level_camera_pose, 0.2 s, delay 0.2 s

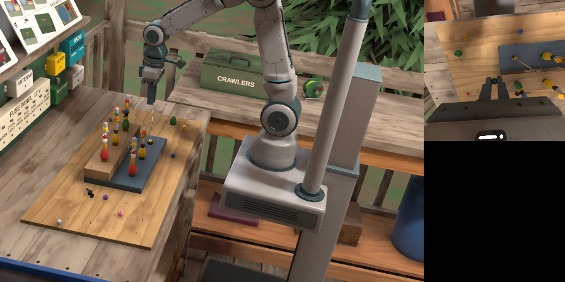R -102 713 1524, 0 100 0, -16 0 -99, 12. Base. Camera 865, 7 48 87, 99 -14 0
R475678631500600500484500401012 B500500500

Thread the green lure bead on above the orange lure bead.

R474672608500600500484500401000
